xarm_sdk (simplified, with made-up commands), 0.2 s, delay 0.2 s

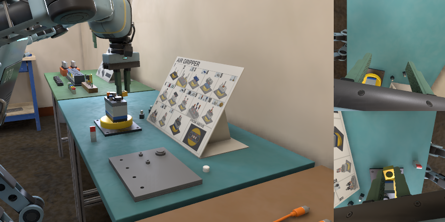R 467 -136 184, 1 0 -100, -93 -37 -1, 19. L 442 362 304, 0 0 -100, 99 17 0, 68. Base. Camera 359 -1083 381, 25 93 -28, 96 -27 -1
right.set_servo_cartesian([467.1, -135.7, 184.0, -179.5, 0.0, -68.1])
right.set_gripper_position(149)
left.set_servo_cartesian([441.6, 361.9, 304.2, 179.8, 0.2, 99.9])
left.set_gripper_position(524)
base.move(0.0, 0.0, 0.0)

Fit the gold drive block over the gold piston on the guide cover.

right.set_servo_cartesian([458.1, -41.6, 219.7, -179.3, 0.4, -75.2])
right.set_gripper_position(0)
left.set_servo_cartesian([441.4, 361.9, 304.6, 179.9, 0.3, 99.8])
base.move(0.1, -0.1, 0.0)
